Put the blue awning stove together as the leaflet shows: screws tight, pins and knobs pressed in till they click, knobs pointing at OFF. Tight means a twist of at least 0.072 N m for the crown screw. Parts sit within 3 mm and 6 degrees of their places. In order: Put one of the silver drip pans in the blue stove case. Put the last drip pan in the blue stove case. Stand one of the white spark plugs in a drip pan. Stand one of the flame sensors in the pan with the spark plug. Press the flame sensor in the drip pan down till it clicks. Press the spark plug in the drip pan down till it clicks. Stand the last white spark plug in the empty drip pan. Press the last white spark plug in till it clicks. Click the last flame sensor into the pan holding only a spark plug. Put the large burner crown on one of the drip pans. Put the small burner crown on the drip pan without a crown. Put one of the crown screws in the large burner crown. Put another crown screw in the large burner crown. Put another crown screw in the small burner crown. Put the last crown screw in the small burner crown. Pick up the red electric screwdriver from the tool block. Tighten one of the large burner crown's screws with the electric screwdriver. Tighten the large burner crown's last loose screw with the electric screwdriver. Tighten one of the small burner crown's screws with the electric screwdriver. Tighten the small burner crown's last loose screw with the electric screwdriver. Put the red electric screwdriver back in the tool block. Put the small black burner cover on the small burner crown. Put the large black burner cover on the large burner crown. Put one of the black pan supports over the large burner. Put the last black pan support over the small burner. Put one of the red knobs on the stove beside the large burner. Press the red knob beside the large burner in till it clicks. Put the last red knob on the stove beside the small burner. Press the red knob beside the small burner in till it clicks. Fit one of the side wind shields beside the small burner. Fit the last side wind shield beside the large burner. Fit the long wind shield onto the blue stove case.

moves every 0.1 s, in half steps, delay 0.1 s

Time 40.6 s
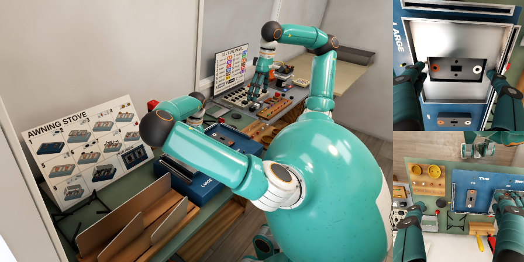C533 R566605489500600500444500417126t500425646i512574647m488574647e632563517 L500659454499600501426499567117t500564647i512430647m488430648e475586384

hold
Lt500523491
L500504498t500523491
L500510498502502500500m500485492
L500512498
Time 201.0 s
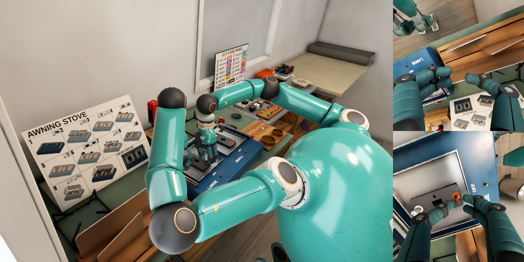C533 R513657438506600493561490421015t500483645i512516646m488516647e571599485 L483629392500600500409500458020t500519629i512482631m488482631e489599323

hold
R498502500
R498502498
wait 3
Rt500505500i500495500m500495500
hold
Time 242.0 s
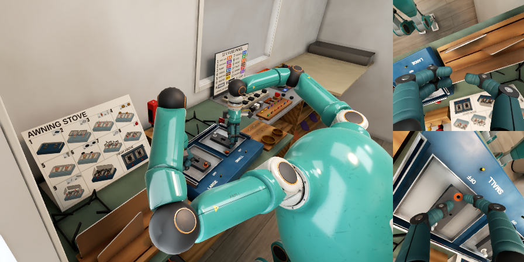C533 R542659479502600490514490401035t500483645i512516647m488554649e608598519 L483629392500600500409500458020t500519629i512482631m488482631e489600323

Rm500527491
Rm500523490
Rm500518492
Rm500513494
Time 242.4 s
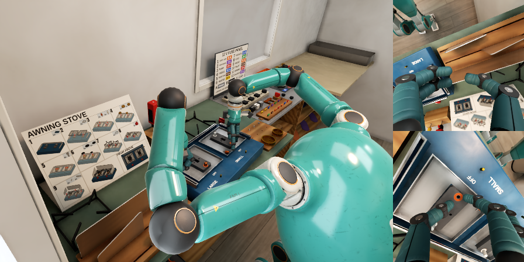C533 R542659479502600490514490401050t500483645i512516647m488584639e608598519 L483629392500600500409500458020t500519629i512482631m488482631e489600323

Rm500510495
R500498500m500509494
R500490498500496500500m500509494
R498482496500490502500m500507495
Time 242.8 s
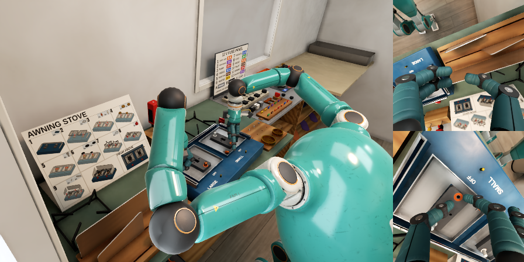C533 R542659479502600490515490402057t500483645i512516647m488598632e608598519 L483629392500600500409500458020t500519629i512482631m488482631e489600323

R498486492500478502500m500504497
R498492490502468502500
R496498490502464502500
R496500490502462502500
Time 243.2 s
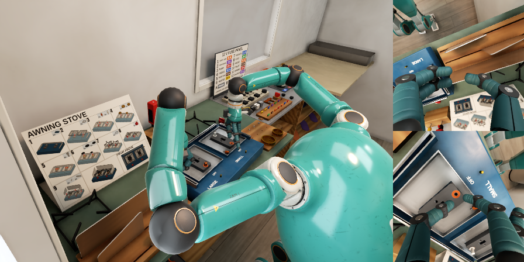C533 R541656478502600492533491406059t500483645i512516647m488602630e608597518 L483629392500600500409500458020t500519629i512482631m488482631e489600323

R498502488502462500500
R498500488500464500500
R498500488500464502500
R498500488502462502500
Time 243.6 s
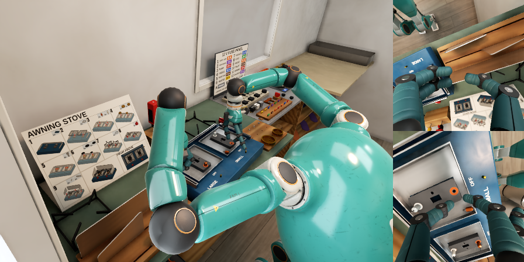C533 R541656475503600493558492419059t500483645i512516647m488602630e605598517 L483629392500600500409500458020t500519629i512482631m488482631e489600323

R498500488502462502500
R496500490500464502500
R498502490500464502500
R498500488502462502500
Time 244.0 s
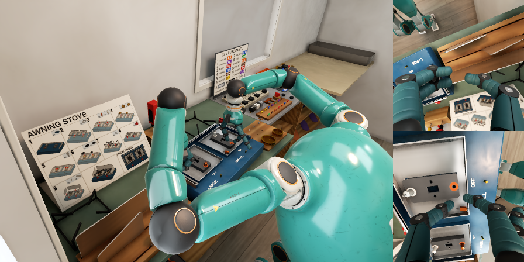C533 R540656473503600494578494438059t500483645i512516647m488602630e603599517 L483629392500600500409500458020t500519629i512482631m488482631e489600323

R498500488502462502500
R498500488502464502500
R498500488502464502500
R496500488500462502500e492496494
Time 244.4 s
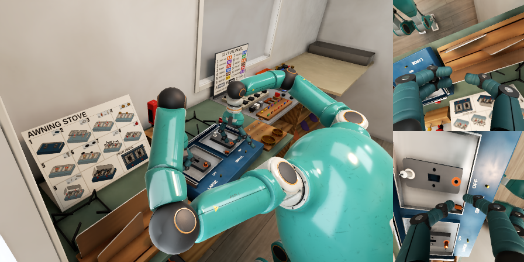C533 R540656470503600497593496463059t500483645i512516647m488602630e601600516 L483629392500600500409500458020t500519629i512482631m488482631e489600323

R496500488500462502500 Le504494496
R498500490502464502500
R498500490502464502500
R498502488500464502500
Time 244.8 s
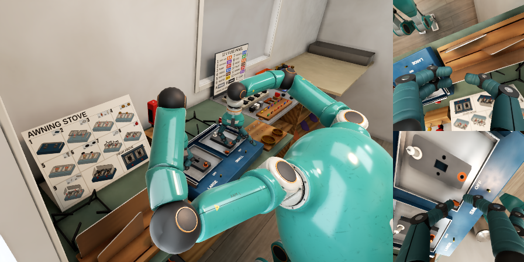C533 R539656468502600498600498490059t500483645i512516647m488602630e599600515 L483629392500600500409500458020t500519629i512482631m488482631e490599323

R498500488500462502500
R498500488502462502500
R498500488502464502500
R498500490502466502500
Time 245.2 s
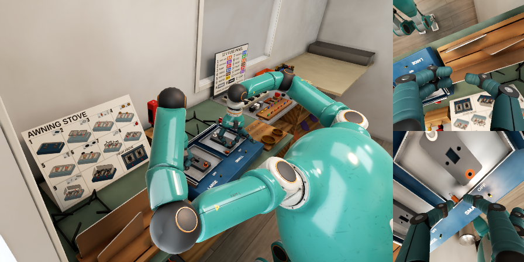C533 R539656465501600499598500519059t500483645i512516647m488602630e597601514 L483629392500600500409500458020t500519629i512482631m488482631e490599323

R498500492502470500500
R498500492500474500500
R498500496500486502500
hold
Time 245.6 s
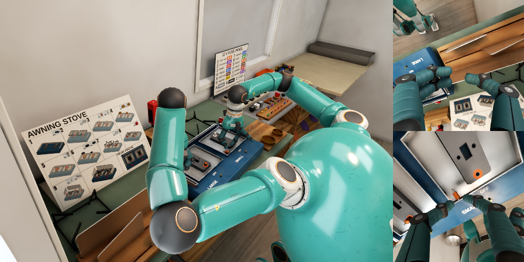C533 R538656464500600500592500540059t500483645i512516647m488602630e596601513 L483629392500600500409500458020t500519629i512482631m488482631e490599323

R500500500500500500500
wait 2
R502504502504500488500
R502508504510500478500
R500508502512500474500
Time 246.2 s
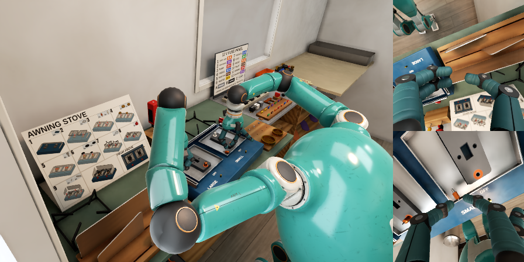C533 R539657464503600501592497540059t500483645i512516647m488602630e595601512 L483629392500600500409500458020t500519629i512482631m488482631e490599323

R500510502510500476500
R500510504506500484500
R500510504504500492500
R502510502
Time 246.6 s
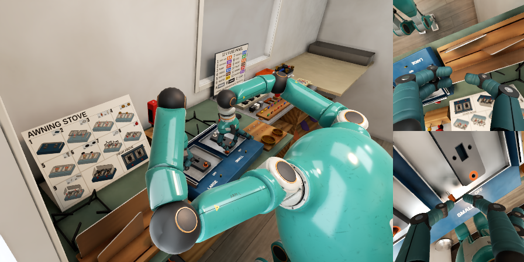C533 R539659465519598508589479540059t500483645i512516647m488602630e588601506 L483629392500600500409500458020t500519629i512482631m488482631e490599323

R502510504
R502506508
R502504510
R502502512
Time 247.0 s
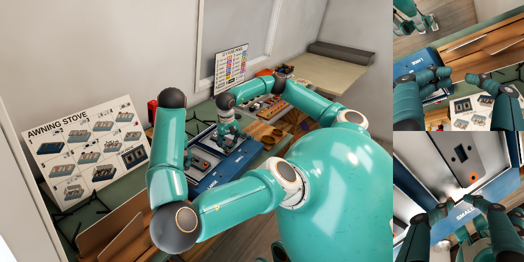C533 R539660466520597509589478539059t500483645i512516647m488602630e587602506 L483629392500600500409500458020t500519629i512482631m488482631e490599323

R504502512
R504502512
R504504512
R504504512
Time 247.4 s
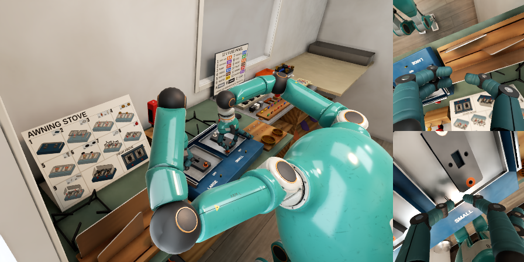C533 R540660468520598509589478539058t500484645i512516647m488602630e589602508 L483629392500600500409500458020t500519629i512482631m488482631e490599323

R504504512
R504504512
R502502512
R502496510
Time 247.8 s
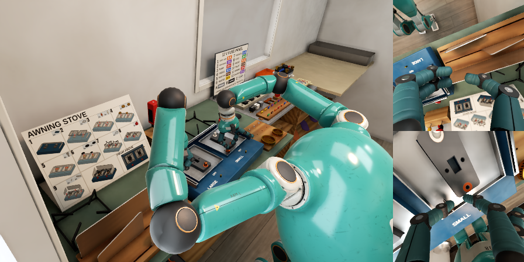C533 R541661471520597509589478539058t500483645i512516647m488602630e591603509 L483629392500600500409500458020t500519629i512482631m488482631e490599323

R502490506
R500488500498500504500
R496488494496500508500
R494492486494500514500
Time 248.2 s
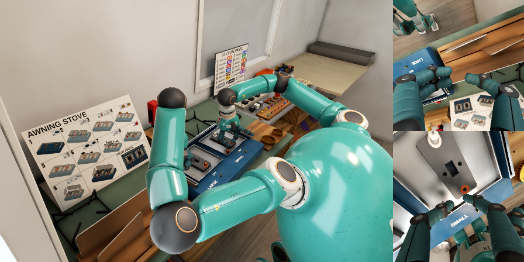C533 R541660472519598509589479539059t500483645i512516647m488602630e592602510 L483629392500600500409500458020t500519629i512482631m488482631e490599323

R490496476492500522500
R488498474490500524500
R490500478490500520500
R494500488494500512500
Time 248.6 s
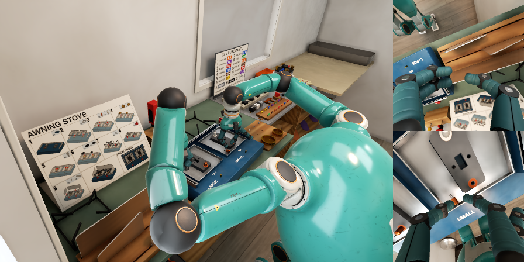C533 R539658467505600503591494540059t500483645i512516647m488602630e595602513 L483629392500600500409500458020t500519629i512482631m488482631e490599323

hold
hold
hold
hold
R506510496500490500500
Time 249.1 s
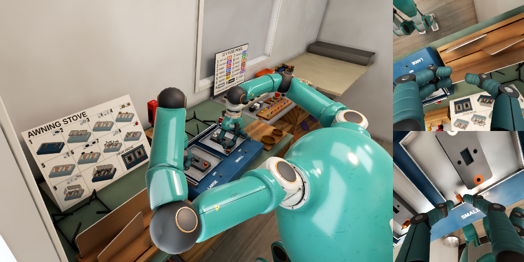C533 R538658466500600500592500540059t500483645i512516647m488602630e597603514 L483629392500600500409500458020t500519629i512482631m488482631e490599323

R512520494500482500500
R512522496500484500500
R506518498500492500500
R502516498
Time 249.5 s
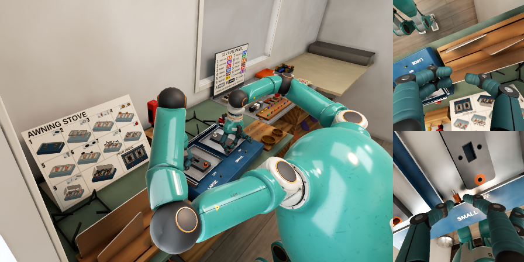C533 R540662465500600500587500549059t500483645i512516647m488602630e597605515 L483629392500600500409500458020t500519629i512482631m488482631e490599323

R500516500
R500510500
R500504500
hold
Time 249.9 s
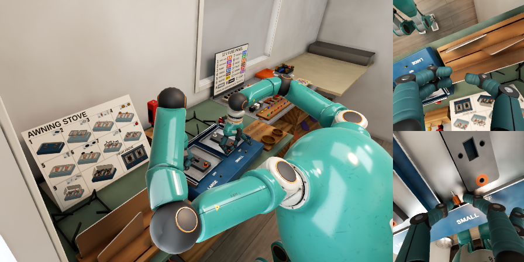C533 R540664465500600500587500549059t500483645i512516647m488602630e597607515 L483629392500600500409500458020t500519629i512482631m488482631e490599323

hold
Rt500505498
Rt500506498i500496499
Rt500506498
Rt500506497i500498499
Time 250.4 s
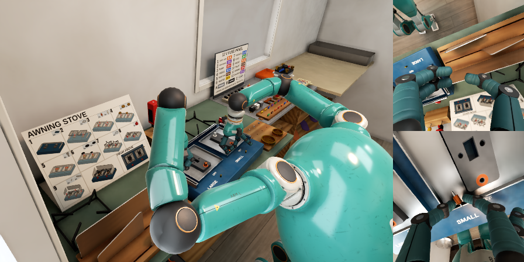C533 R540664465500600500587500549054t500487644i512514646m488602630e597607515 L483629392500600500409500458020t500519629i512482631m488482631e490599323

Rt500506498
Rt500506498
Rt500506497
hold
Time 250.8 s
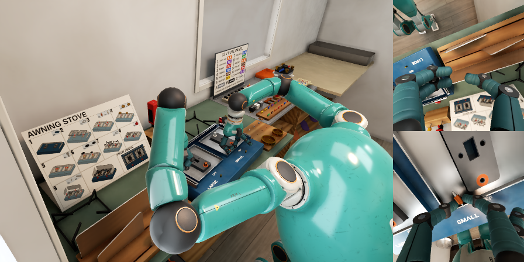C533 R540665465500600500587500549050t500492642i512515646m488602630e597607515 L483629392500600500409500458020t500519629i512482631m488482631e490599323

R500500500t500506497
Rt500505497
Rt500505497
Rt500505497
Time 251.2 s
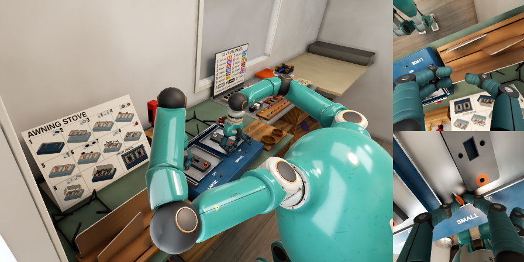C533 R540664465500600500587500549048t500494640i512517646m488602630e597607515 L483629392500600500409500458020t500519629i512482631m488482631e490599323

R500500500
R500494500
R500486500
R500482500
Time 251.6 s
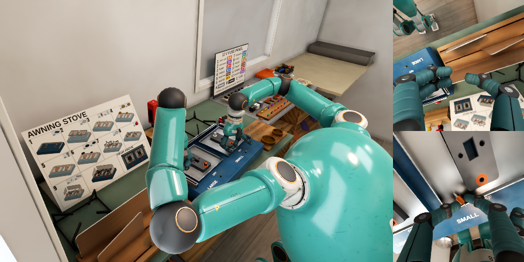C533 R540664465500600500587500549047t500496639i512518647m488602630e597607515 L483629392500600500409500458020t500519629i512482631m488482631e490599323

R500484500
R500490500
hold
hold
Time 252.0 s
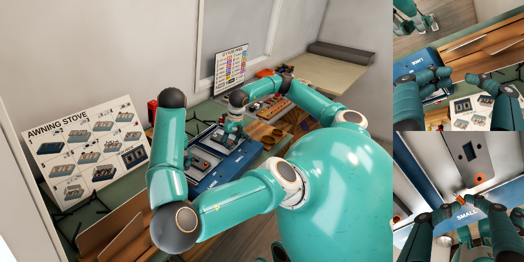C533 R540661465500600500587500549047t500496639i512518647m488602630e597605515 L483629392500600500409500458020t500519629i512482631m488482631e490599323

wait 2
R498486500
R496472502
R496476502498508498500
R496488504496516496500
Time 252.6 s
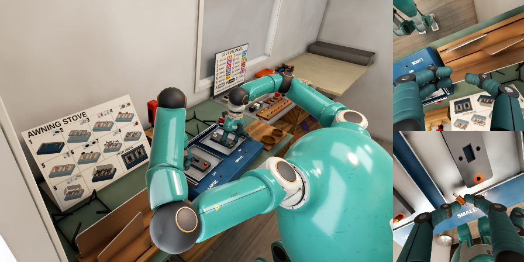C533 R540658465500600500587500549047t500496639i512518647m488602630e597603514 L483629392500600500409500458020t500519629i512482631m488482631e490599323

R492496506494524494500e498494498
R490498508494530492500
R490500508494534492500
R490502508494536492500
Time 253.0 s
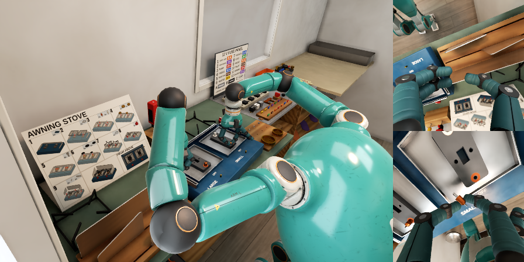C533 R538656466504600496594498534047t500496639i512518647m488602630e597602514 L483629392500600500409500458020t500519629i512482631m488482631e490598323

R490500510492536492500
R490500510492536492500
R488500510492534492500
R488500510492534490500
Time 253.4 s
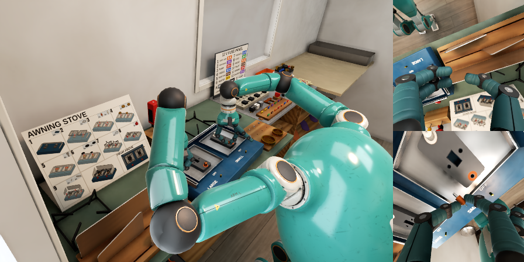C533 R536656468509599489599492507047t500496639i512518647m488602630e596603513 L483629392500600500409500458020t500519629i512482631m488482631e490598323

R490500512494536490500
R490502510494536492500
R490502510492534492500
R490500510492534492500
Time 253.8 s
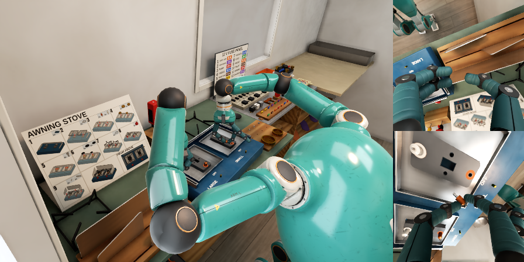C533 R533656470512597481597485481047t500496639i512518647m488602630e595604513 L483629392500600500409500458020t500519629i512482631m488482631e490598323

R490500510494536492500
R490500510494536492500
R488500510492534492500
R488500510492534492500
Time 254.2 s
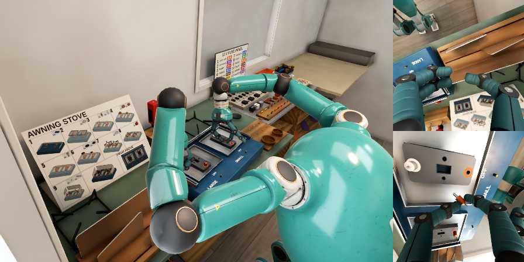C533 R531656472512595472587477457047t500496639i512518647m488602630e595606513 L483629392500600500409500458020t500519629i512482631m488482631e490598323

R490500510492536492500
R490500510492536492500
R490500510492534492500
R490500510494534492500
